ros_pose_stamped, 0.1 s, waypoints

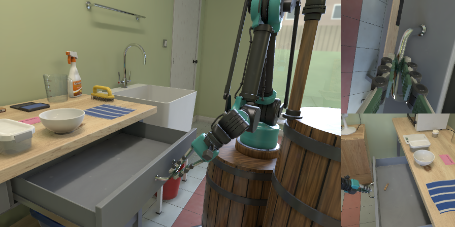R 50 435 55, 26 63 -73, 55 53 65, 11. Camera -598 694 465, 91 -32 -28, -32 -95 5
pose: {position: {x: 0.0496, y: 0.4345, z: 0.0549}, orientation: {x: 0.322, y: 0.873, z: 0.366, w: 0.015}}
gripper: {position: 0.0108}

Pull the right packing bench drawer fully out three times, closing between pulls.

pose: {position: {x: 0.0184, y: 0.4042, z: 0.0539}, orientation: {x: 0.319, y: 0.884, z: 0.342, w: 0.007}}
gripper: {position: 0.0000}
